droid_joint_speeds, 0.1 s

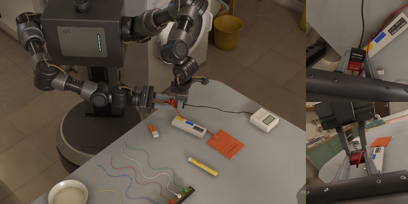R joints 91 -22 -106 67 11 -2 -75, 457 419 84, 4 100 -7, 99 -5 -13, 34. L joints -29 142 19 96 -67 49 34, 458 458 85, -14 -8 -99, 99 -4 -14, 34. Torso joints 494. Camera 1789 487 1402, -71 -7 -70, -8 100 -2

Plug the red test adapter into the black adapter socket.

[0.01, 0.05, 0.00, 0.08, 0.01, -0.03, -0.01, 0.85, -0.02, 0.01, -0.06, -0.09, 0.00, 0.02, -0.10, 0.85, 0.000]
